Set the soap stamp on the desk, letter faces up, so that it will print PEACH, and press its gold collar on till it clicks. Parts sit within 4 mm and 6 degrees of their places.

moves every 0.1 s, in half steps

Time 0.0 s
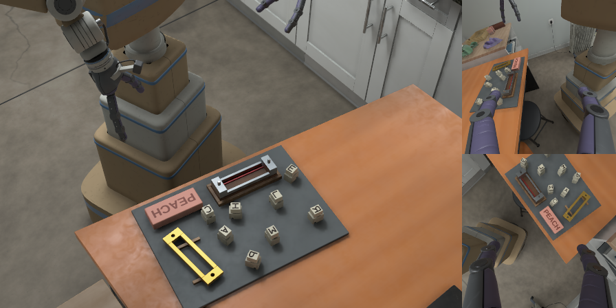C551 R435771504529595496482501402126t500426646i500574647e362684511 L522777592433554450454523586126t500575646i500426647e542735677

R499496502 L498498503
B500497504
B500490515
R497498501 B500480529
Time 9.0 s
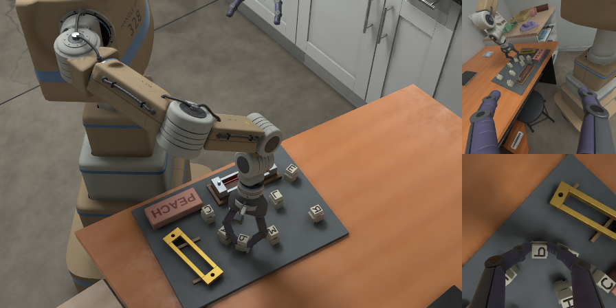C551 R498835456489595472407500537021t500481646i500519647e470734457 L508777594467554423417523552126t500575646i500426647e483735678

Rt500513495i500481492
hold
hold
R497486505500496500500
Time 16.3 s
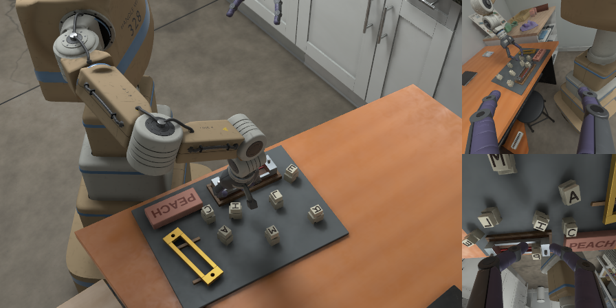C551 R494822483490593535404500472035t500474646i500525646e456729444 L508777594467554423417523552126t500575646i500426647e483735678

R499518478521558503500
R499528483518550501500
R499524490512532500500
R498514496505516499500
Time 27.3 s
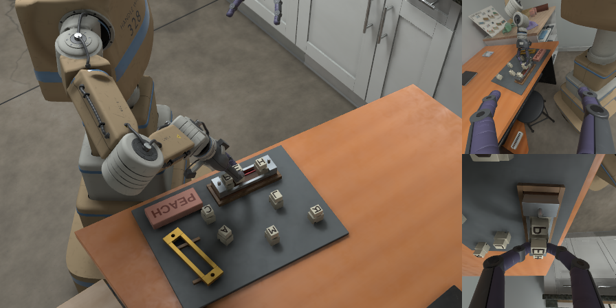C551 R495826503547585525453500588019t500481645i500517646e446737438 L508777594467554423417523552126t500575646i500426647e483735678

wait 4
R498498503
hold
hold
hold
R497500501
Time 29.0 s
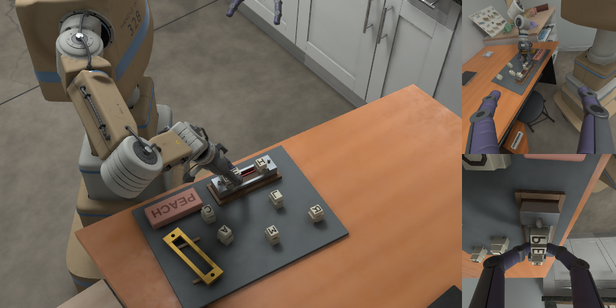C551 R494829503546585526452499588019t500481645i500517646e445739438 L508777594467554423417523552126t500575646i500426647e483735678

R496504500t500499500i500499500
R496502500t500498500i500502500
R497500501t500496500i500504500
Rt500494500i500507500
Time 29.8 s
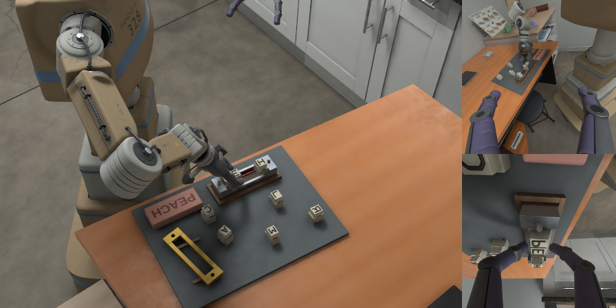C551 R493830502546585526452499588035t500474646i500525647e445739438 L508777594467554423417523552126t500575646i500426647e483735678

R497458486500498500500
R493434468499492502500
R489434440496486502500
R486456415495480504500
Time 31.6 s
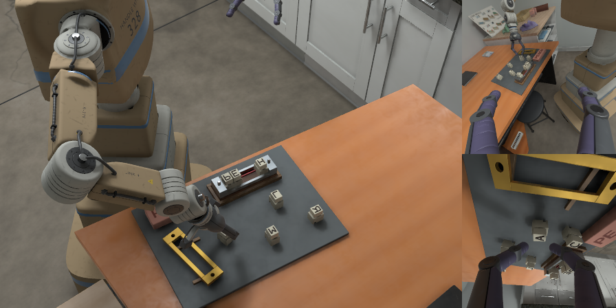C551 R487828462532588534426500568034t500474646i500525647e420732430 L508777594467554423417523552126t500575646i500426647e483735678

hold
hold
hold
R499502502
R499510502
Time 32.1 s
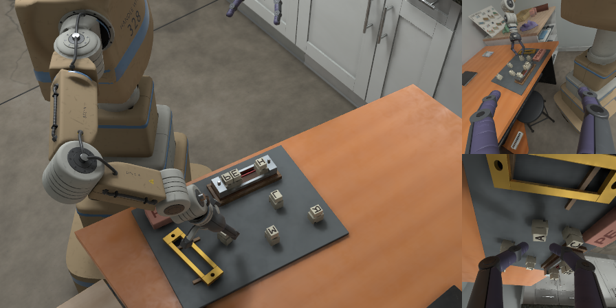C551 R487829462532588534426500568034t500474646i500525647e420733430 L508777594467554423417523552126t500575646i500426647e483735678

R499520502500502500500
R498526503t500504500i500495500
R498522503
R497516501t500504500i500495500
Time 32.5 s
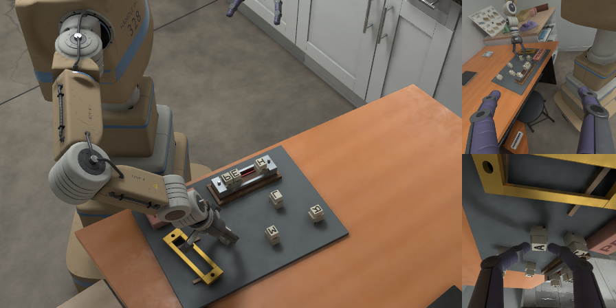C551 R487833462532588534427500568028t500477646i500522647e423734431 L508777594467554423417523552126t500575646i500426647e483735678

Rt500504500i500495500
Rt500504500i500495500
Rt500504500i500495500
Rt500502499i500496498
Rt500506497i500489495
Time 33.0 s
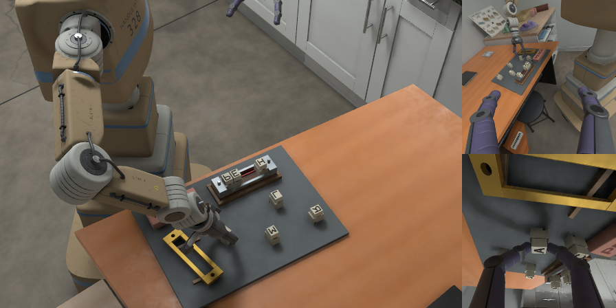C551 R487835462532588534427500568022t500480646i500519647e424734431 L508777594467554423417523552126t500575646i500426647e483735678

Rt500511495i500482492
R498496503t500513495i500481492
R500488507i500482493
R504474516500504500500t500512496
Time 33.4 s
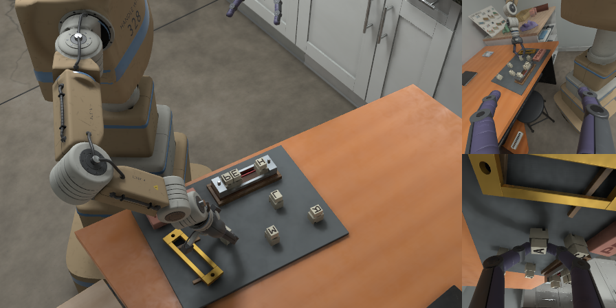C551 R487834463532588534427500568019t500481645i500517646e423734431 L508777594467554423417523552126t500575646i500426647e483735678

R510448538500510500500
R516424563500514500500
R521420582500516500500
R526426597500520500500
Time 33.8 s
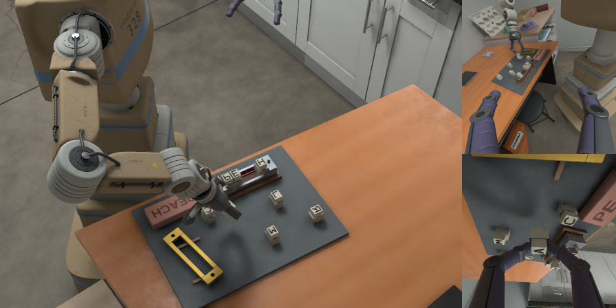C551 R491821475535588531434500575019t500482645i500517646e423732431 L508777594467554423417523552126t500575646i500426647e483735678

R528452601500522500500
R531476605500522500500e603496527
R528494598502520501500e610498538
R524500592502520501500e611496548
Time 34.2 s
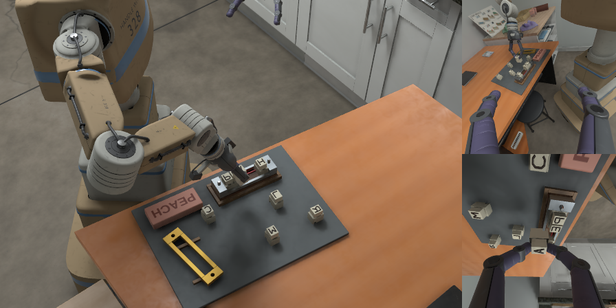C551 R498815496540588525446500584019t500482645i500517646e442731436 L508777594467554423417523552126t500575646i500426647e483735678

R516514568502516501500e584508546
R510528546501510498500e556520536
R503540523
R500542507500502500500
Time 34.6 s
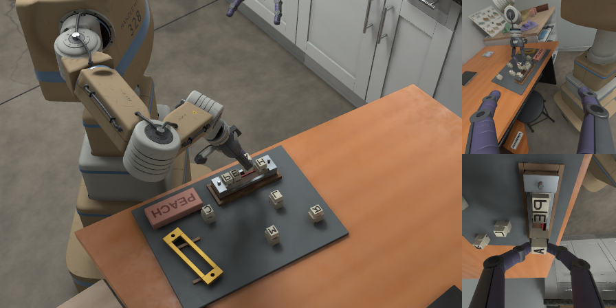C551 R501821506542588522454500589019t500482645i500517646e455734443 L508777594467554423417523552126t500575646i500426647e483735678

R497532501
R497516501
hold
R498500499
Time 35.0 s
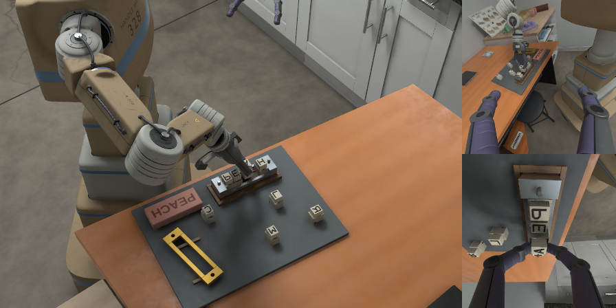C551 R501826506541588522454500589019t500482645i500517646e455737444 L508777594467554423417523552126t500575646i500426647e483735678

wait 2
R499496502
hold
R497498501
R496504500
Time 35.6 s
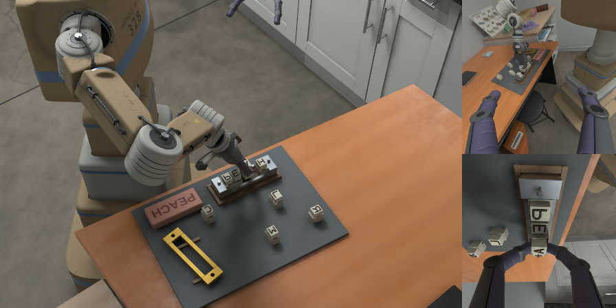C551 R501826506541588522454500589019t500482645i500517646e455737444 L508777594467554423417523552126t500575646i500426647e483735678

R497506498502498501500
R497508498
R495508497
R496506500
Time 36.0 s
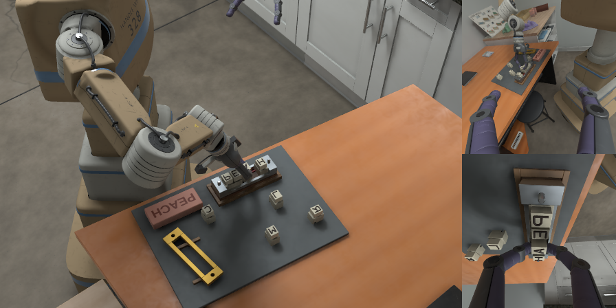C551 R500828506541589523453499588019t500482645i500517646e454739443 L508777594467554423417523552126t500575646i500426647e483735678

R496504500
R496504500
R494504499t500506498i500491497
R496504500t500499500i500499500
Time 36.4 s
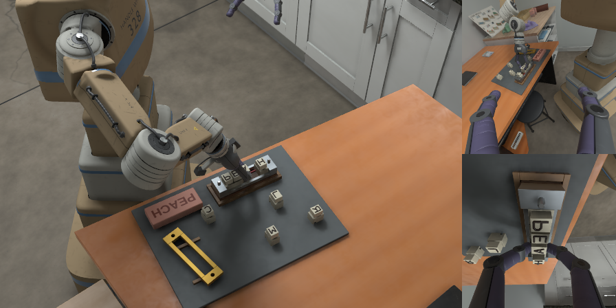C551 R499830505541589523453499588020t500481645i500518646e454740443 L508777594467554423417523552126t500575646i500426647e483735678

R496504500t500498500i500502500
Rt500496500i500504500
R497498501t500495500i500507500
Rt500494500
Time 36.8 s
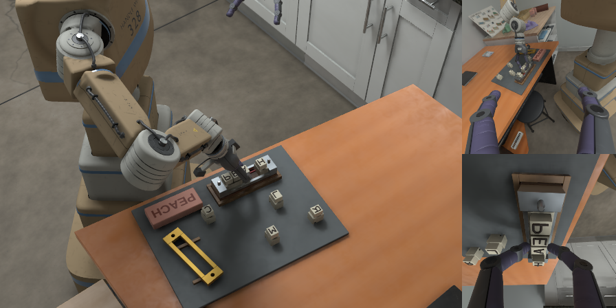C551 R499830505541588523453499588030t500476645i500523646e453740443 L508777594467554423417523552126t500575646i500426647e483735678

Rt500497500
R497492501499500502500
R497484501t500500501
R495466497498500503500
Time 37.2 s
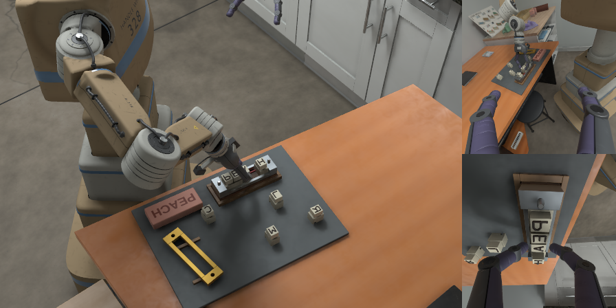C551 R499829505540589522453499588035t500474646i500525647e454739443 L508777594467554423417523552126t500575646i500426647e483735678

R490446489494500510500
R479446476488498523500
R468460460479498539500
R461478449471500548500e551448540 Le503500495
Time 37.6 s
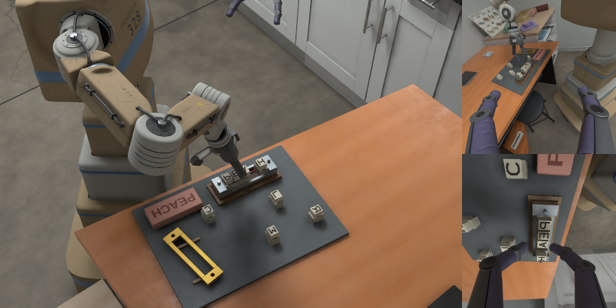C551 R495820500525596515452498588035t500474646i500525647e457730444 L508777594467554423417523552126t500575646i500426647e483735678

R455490443468500553500e556458547
R452500441468500558500e559474554
R450514440467500559500e565486567
R454526445468498553500e564500576
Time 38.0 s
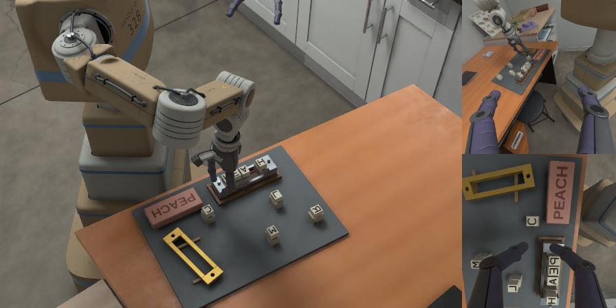C551 R483822485481598491452499588035t500474646i500525647e468724455 L508777594467554423417523552126t500575646i500426647e483735678

R462534451473498545500
R471532466480500533500
R482520483489500519500
R491508492
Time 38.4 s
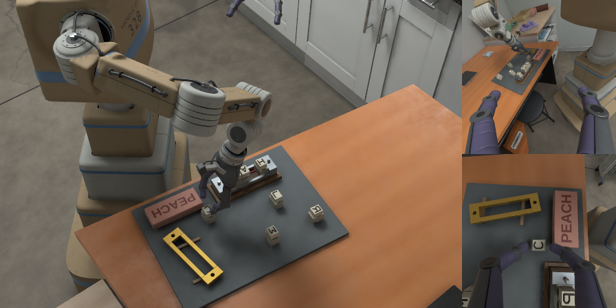C551 R478827479462590479452500588035t500474646i500525647e476728465 L508777594467554423417523552126t500575646i500426647e483735678

R495502497
hold
hold
R497498501499500502500
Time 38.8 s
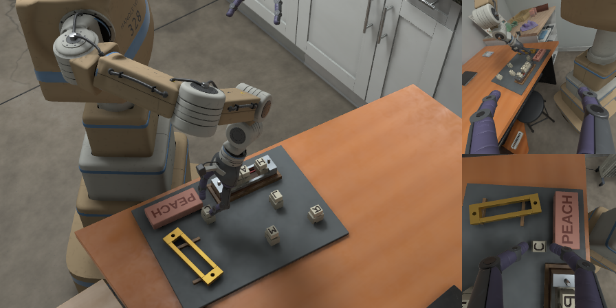C551 R477828478462590479452500588035t500474646i500525647e476729465 L508777594467554423417523552126t500575646i500426647e483735678

hold
hold
R499504502
R498512499
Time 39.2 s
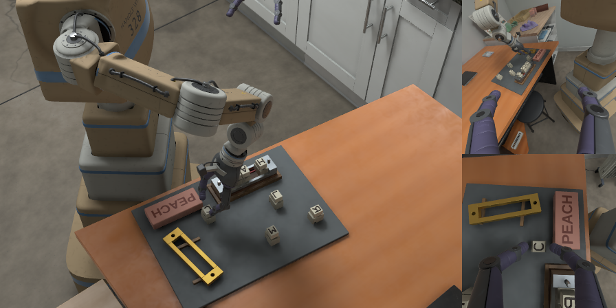C551 R477829478461590479452500588035t500474646i500525647e476729466 L508777594467554423417523552126t500575646i500426647e483735678

R498520499
R497526501t500506500i500495500
R497522501
R497516501t500506500i500495500
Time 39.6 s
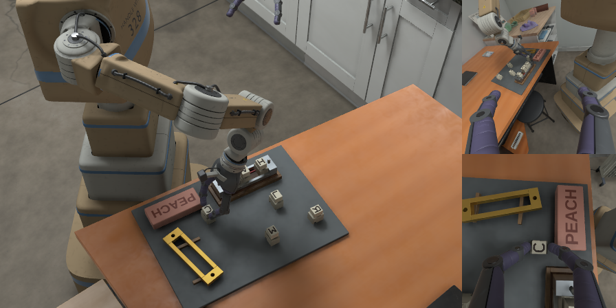C551 R477834478461589479452500588026t500479646i500522647e477733467 L508777594467554423417523552126t500575646i500426647e483735678

R498506499t500506500i500495500
Rt500506500i500495500
Rt500501500i500499500
R497498501t500505498i500491497
Rt500510496i500484494
Rt500513494i500480492
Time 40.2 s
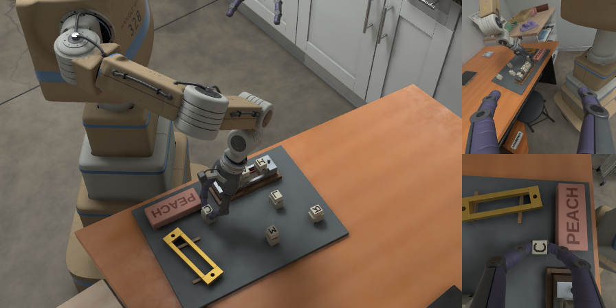C551 R477835478461590479452500588020t500482646i500519646e477734468 L508777594467554423417523552126t500575646i500426647e483735678

hold
Rt500514494i500480492
R497498498t500513495
hold
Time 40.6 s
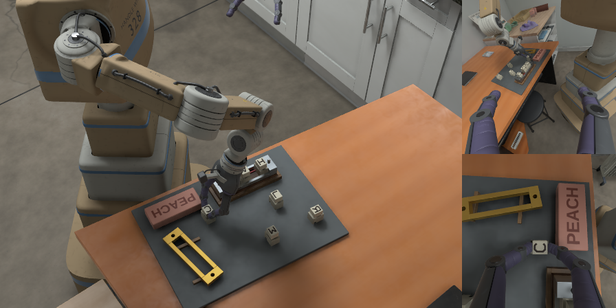C551 R477835478461590479452500588019t500483646i500519646e477734467 L508777594467554423417523552126t500575646i500426647e483735678

hold
hold
R499486502501494498500
R500470504499488497500
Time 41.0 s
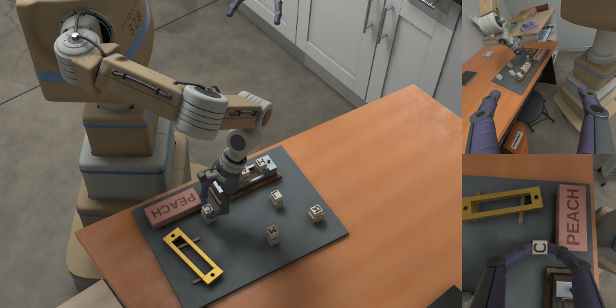C551 R478833478462590478449500586019t500483646i500519646e477733467 L508777594467554423417523552126t500575646i500426647e483735678

R504442512498472499500e514452520
R511422521500454500500e517428534
R515424525499440502500e519430546
R514442527499434502500e518438560
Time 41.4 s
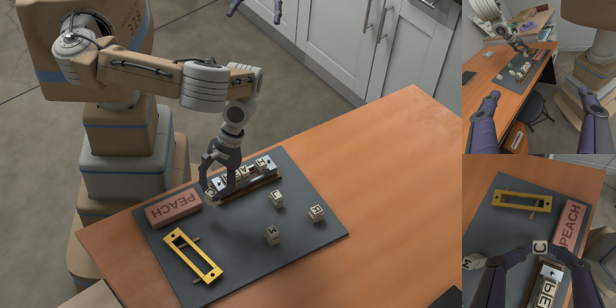C551 R481819482473590466422500563019t500483646i500519646e479721472 L508777594467554423417523552126t500575646i500426647e483735678

R515464525499430502500e517452561
R515486525499430502500e515480549
R515496525500430500500e513494545
R515500525500430500500
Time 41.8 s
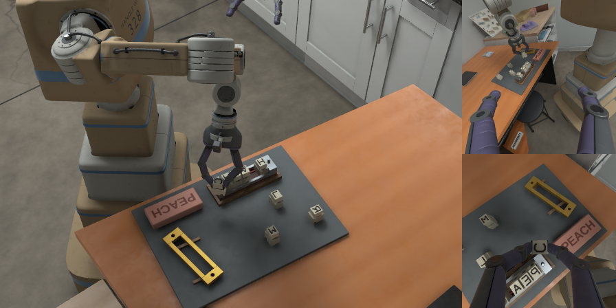C551 R485816487493590456401500516019t500483646i500519646e482714483 L508777594467554423417523552126t500575646i500426647e483735678

R515498525500428500500
R515498525500428500500
R516498524500430500500
R515498521500430500500
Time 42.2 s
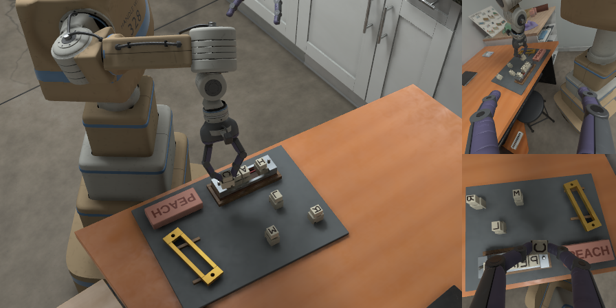C551 R489816492513589457405500469019t500483646i500519646e484713489 L508777595467554423417523552126t500575646i500426647e483735678

R515498521500430500500
R515498521500430500500
R518498520501428498500
R516496519501430498500
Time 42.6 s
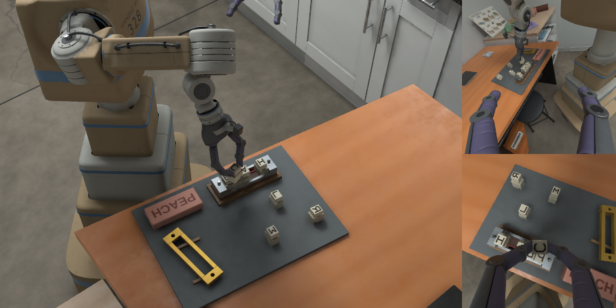C551 R494816498535589472438500421019t500483646i500519646e483713488 L508777595467554423417523552126t500575646i500426647e483735678

R516496519500430500500e482514429
R518498520500428500500e469536395
R518500520500428500500e451554375
R518498517500428500500
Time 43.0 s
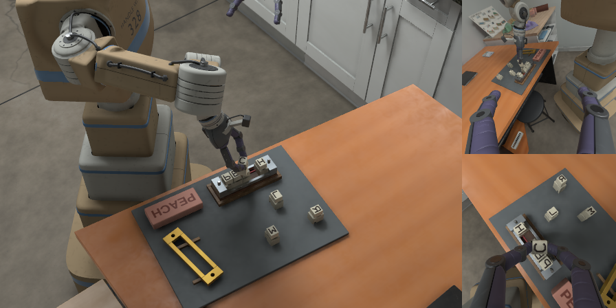C551 R499817503544590493487499401019t500483646i500519646e477719469 L508777594467554423417523551126t500575646i500426647e483735678

R519498516500430500500
R521498520503430499500
R521500520503434499500
R519504516501444498500
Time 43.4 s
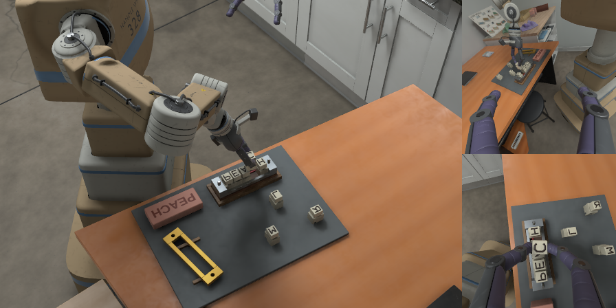C551 R503817507542590514534499406019t500483646i500519646e465725451 L508777594467554423417523551126t500575646i500426647e483735678

R509516512503464499500
R505526508502478501500
R500524504
R496514502
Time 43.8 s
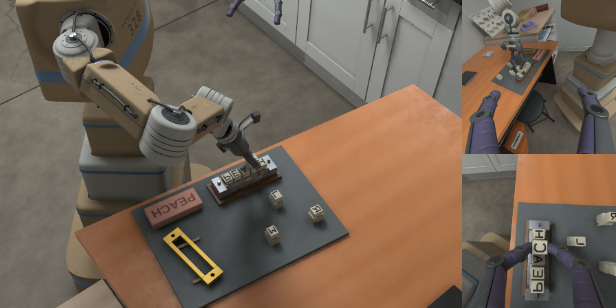C551 R505822508539590520547499412019t500483646i500519646e462729449 L508777594467554423417523552126t500575646i500426647e483735678

R497506501501500498500
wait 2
R497496501
hold
R497502501
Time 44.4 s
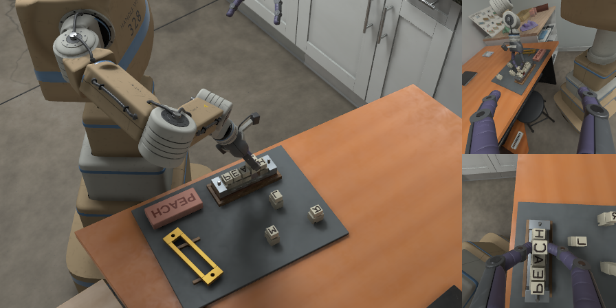C551 R504823508540589521547499412019t500483646i500519646e462730448 L508777594467554423417523552126t500575646i500426647e483735678

R497506501498502499500
R497508501497504501500
R497508501497504501500
R498508499
